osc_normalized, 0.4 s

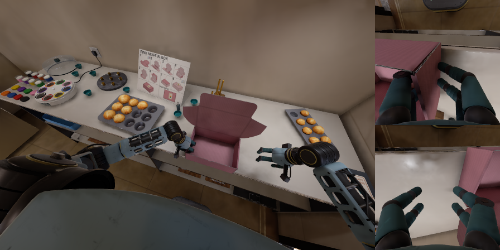R 429 -266 126, 24 17 -96, 0 99 17, 58, tips 18 -37 131, 19 37 131, -19 37 131, -19 -37 131. L 408 112 35, 17 -25 -95, 2 97 -25, 4, tips 18 7 129, 19 -13 128, -19 -13 129, -19 6 130. Base. Head 18 55. Camera 121 21 693, 54 18 -82, 31 -95 0

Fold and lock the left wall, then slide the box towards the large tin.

[0.000, 0.007, 0.002, 0.000, 0.000, 0.000, -0.04, 0.000, 0.000, 0.000, 0.000, 0.000, 0.000, 0.000, 0.000, 0.000, 0.000, 0.000, 0.000, 0.000, 0.006, -0.001, -0.004, 0.001, 0.000, 1.00, 0.000, 0.000, 0.000, 0.000, 0.000, 0.000, 0.000, 0.000, 0.000, 0.000, 0.000, 0.000, 0.168, 0.700, -0.005, 0.000, 0.000]
